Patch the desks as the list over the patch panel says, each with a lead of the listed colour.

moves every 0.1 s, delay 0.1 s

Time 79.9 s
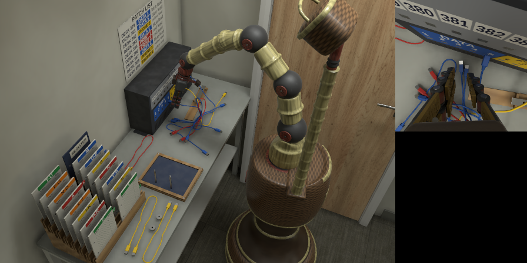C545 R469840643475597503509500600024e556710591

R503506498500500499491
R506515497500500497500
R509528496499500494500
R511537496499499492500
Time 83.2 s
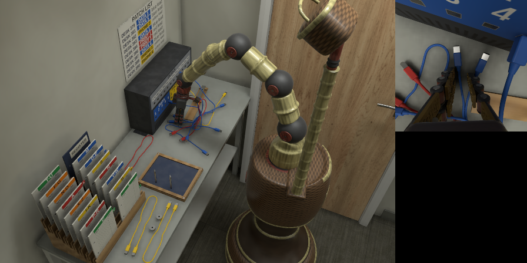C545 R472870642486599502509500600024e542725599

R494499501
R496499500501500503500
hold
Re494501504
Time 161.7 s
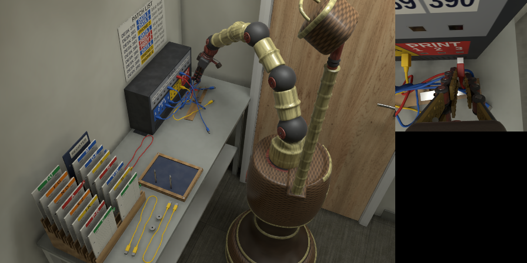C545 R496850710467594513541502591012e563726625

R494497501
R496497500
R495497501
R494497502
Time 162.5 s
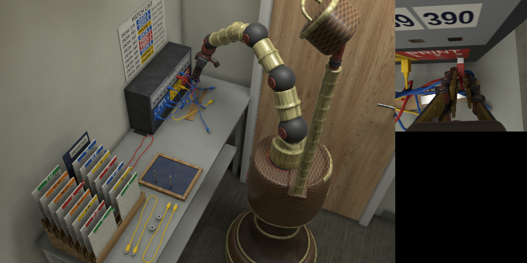C545 R494850711469594512542502591012e561728626

R497498500502499501500
R501497499
R502497498
R502496497502500501500
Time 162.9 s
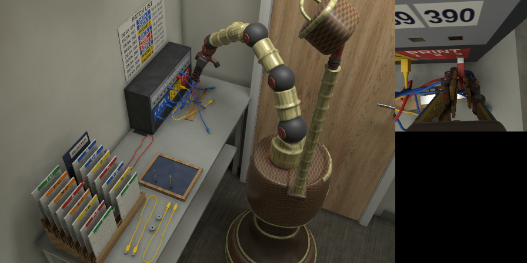C545 R494850711468594513541501591012e562728626

hold
hold
hold
R500497498
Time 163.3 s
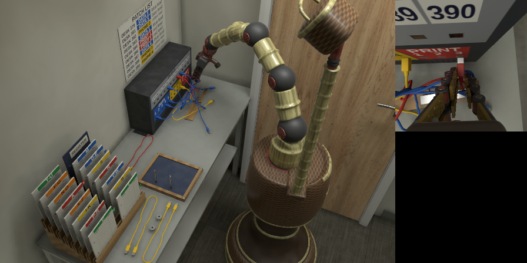C545 R495850710467593514541501591012e562727625

hold
R499496498501499501500
hold
R498497498
R497497499
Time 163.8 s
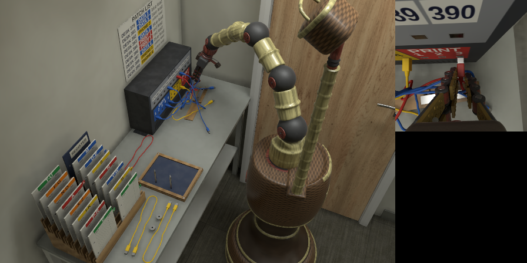C545 R495849710466593514541501591012e563726624

R497497499
R498498499
R498498500
R498497500
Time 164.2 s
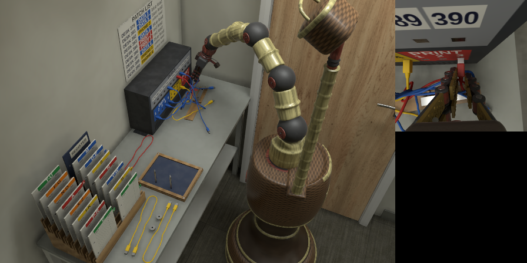C545 R494849710466593514541501591013e562727625

R498497500
hold
hold
R497498500
R495498501
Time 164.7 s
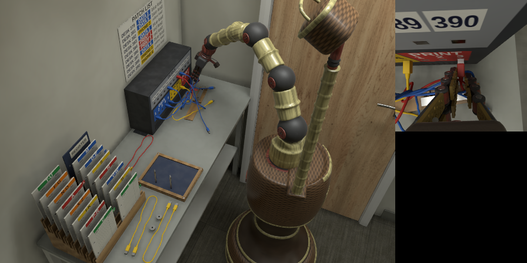C545 R493849711467593514541501591012e562727625

R493497502
R493497503
R491496503
R490496504
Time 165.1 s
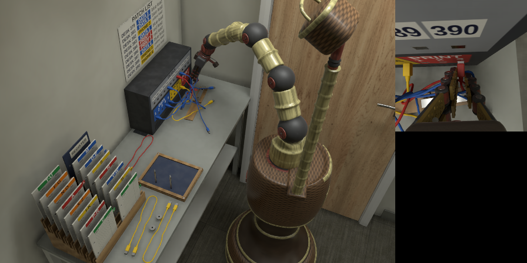C545 R492849711467593513541501591012e561728626

R491496504
hold
R496497501
R498497500
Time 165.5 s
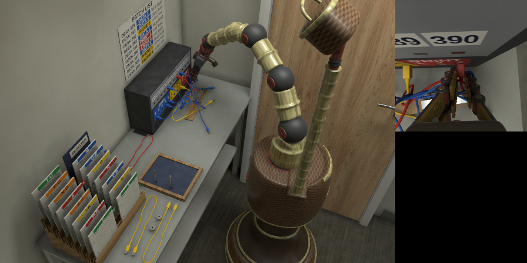C545 R491849712468594513541501591012e560729626

R499497500
R500497499
hold
hold
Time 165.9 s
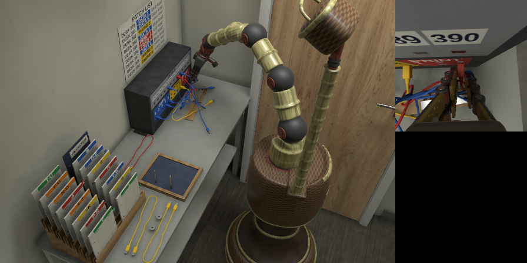C545 R491849712467593514541501591012e561728626

hold
R500497499501500501511
hold
hold
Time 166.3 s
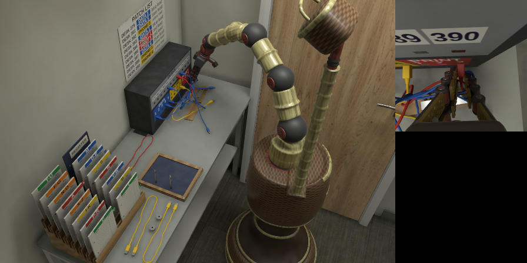C545 R491850712467593514541501591012e561728626

hold
hold
hold
R500496498
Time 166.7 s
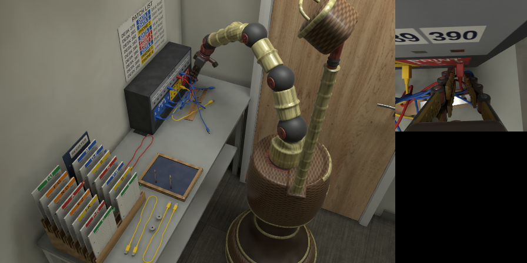C545 R491850712466593514541501591022e561728625

R501493498
R504488497
R508481496
R513474493
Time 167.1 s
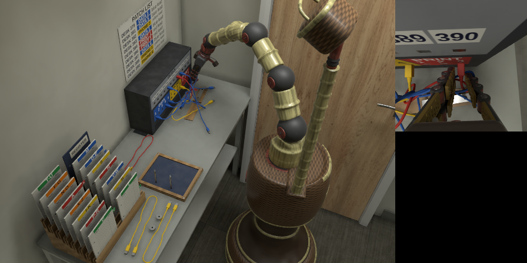C545 R492847711466593514541501591023e562727624

R517471488500500499500
R520473482499499496500
R521475475497497494500
R520478468496496491500
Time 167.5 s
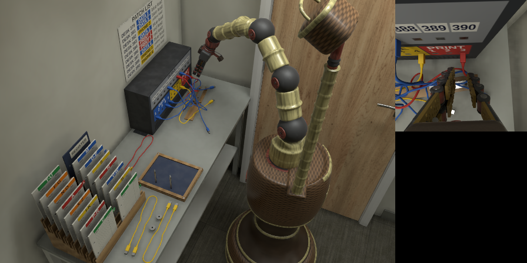C545 R499835705469594514540500592024e567719618

R519480462496496489500
R518483461496495488500
R518484463496495488500
R515488470496496490500
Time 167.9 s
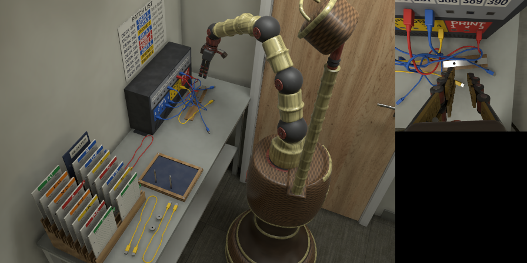C545 R507827690483598507533499594024e570711608

R510492479497498493500
R506496488498499496500
hold
R501498498
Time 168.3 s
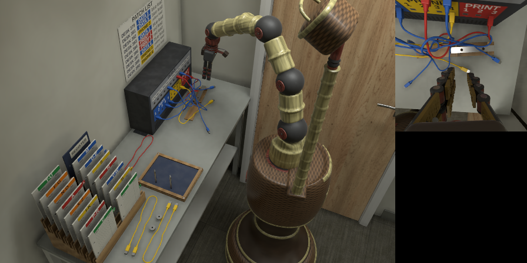C545 R511824683491600504530499595024e571707603

hold
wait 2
R501498498
R500498497
hold
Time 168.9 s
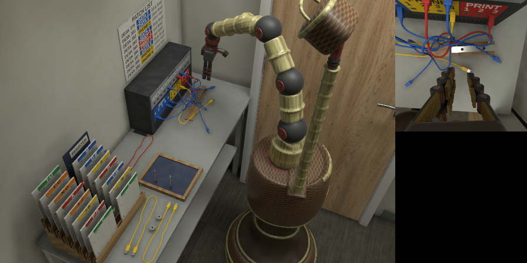C545 R511824683491600503530499595024e571707603

hold
hold
R501499494500494500500
R501500488500487501500
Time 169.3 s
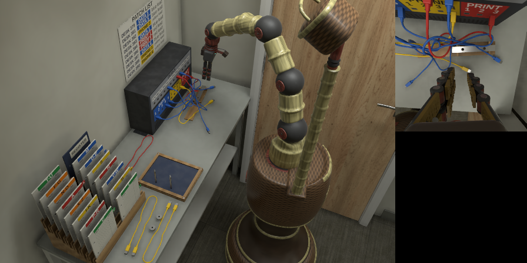C545 R511824682491600503529499596024e570707603

R501500478500477502500
R502501470500468502500
R502501465500461503500
R501502463499457503500
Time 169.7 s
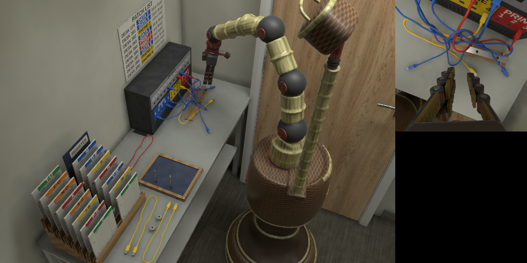C545 R511826672488599499490500600024e573705599

R501505462499455503500
R500507462498454503500
R500511461497455502500
R500515461497455501500
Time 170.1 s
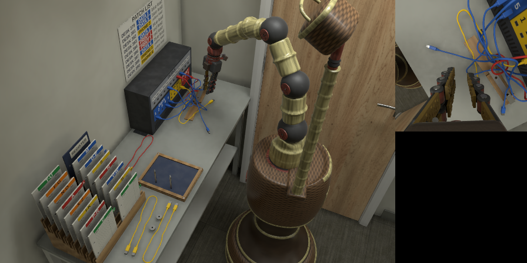C545 R511828656487598488430499571024e574703594

R500518461497455502500
R500519461496455501500
R500518464496458500500
R499516469497464500500
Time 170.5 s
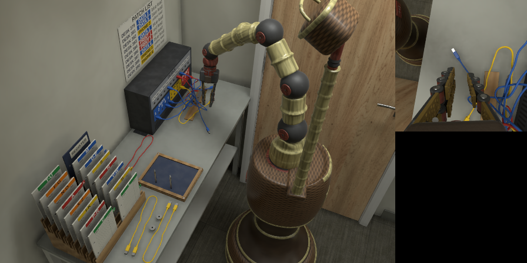C545 R511837639498597478401500511024e570705593

R500512476498474500500
R500506485498483500500
R501501493499492501500
Re494498504
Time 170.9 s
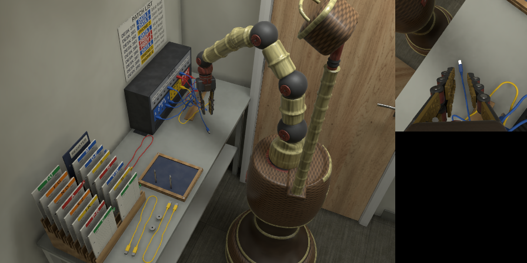C545 R510842631506597476403500477024e565707592

R501498499500500500500
hold
R500500499
R501506499500499500500
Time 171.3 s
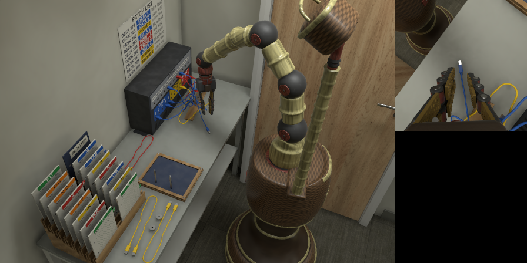C545 R510842630506597475403500475024e565707592

R501515499500498500500
R500528499500496500500
R500539499500495500500
R501541499500495500500
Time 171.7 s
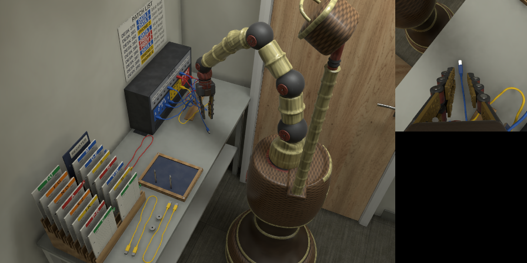C545 R510852630507597475404500471024e561710595

R501537499501497501500
R501529498501499501500
R501520498
R501511499
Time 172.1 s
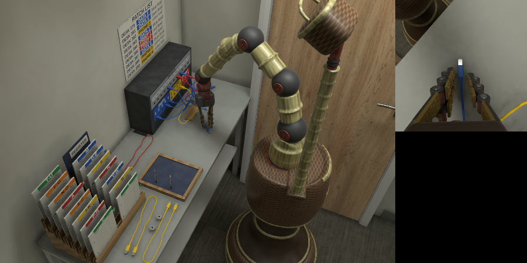C545 R510868630508597476406500467024e554718602

R501506499
hold
hold
R501499500
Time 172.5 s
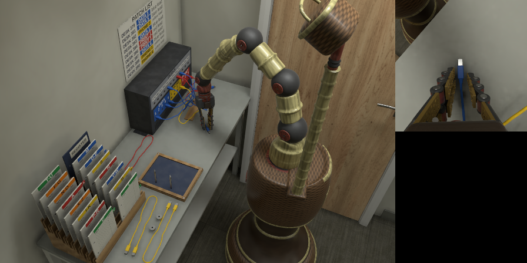C545 R510870630508597476406500467023e553720603

R501497501500501500500
R501499501
R501501500
R501501499
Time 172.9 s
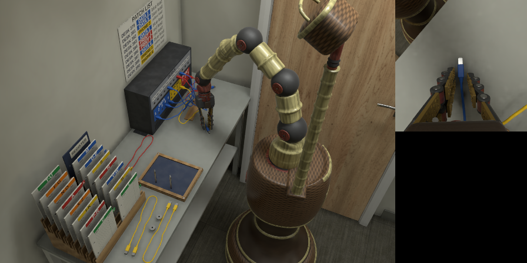C545 R510870631508597476405500468023e553720603

hold
hold
R500501499499500501476
hold
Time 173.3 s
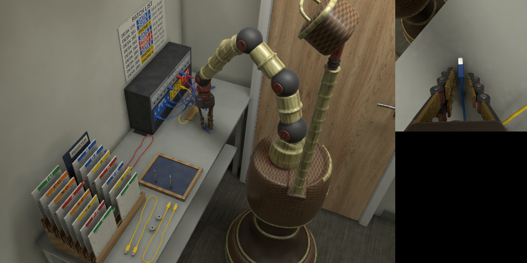C545 R510870631508597476405500468024e553720603

R501501499500500500500
hold
hold
hold
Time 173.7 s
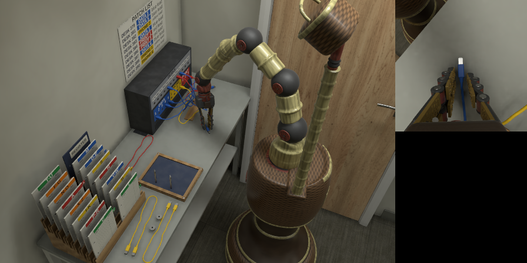C545 R511870631509597476405501468020e553720603

hold
hold
hold
hold
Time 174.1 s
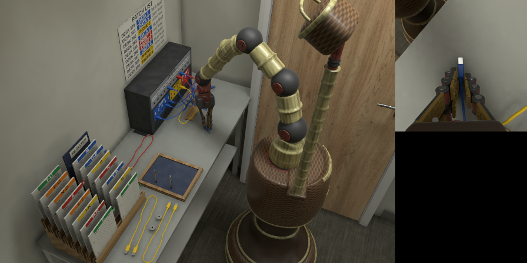C545 R511870631508597476405500468011e553720603

hold
hold
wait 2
R500495498
R500488498
